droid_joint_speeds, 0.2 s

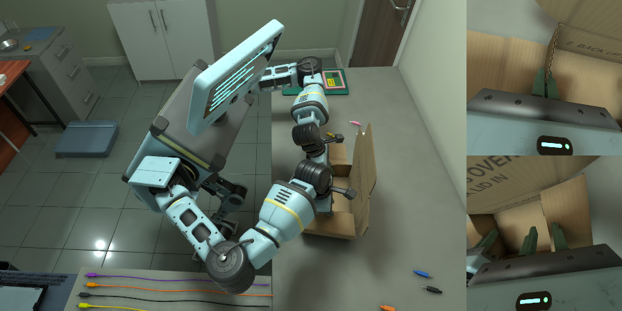R joints 139 39 -88 108 -92 80 65, 561 -123 95, 33 19 -93, 11 -98 -16, 29. L joints 136 24 -96 112 -114 88 96, 550 68 31, 51 6 -86, 11 -99 0, 2. Torso joints 249. Base. Camera 503 -645 927, -28 59 -76, 94 33 -9

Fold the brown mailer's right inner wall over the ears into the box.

[0.02, -0.25, -0.28, -0.16, -0.20, 0.05, 0.02, 0.88, 0.00, 0.00, 0.00, -0.03, 0.00, -0.01, -0.02, 1.00, -0.003, 0.000, 0.000, 0.00]
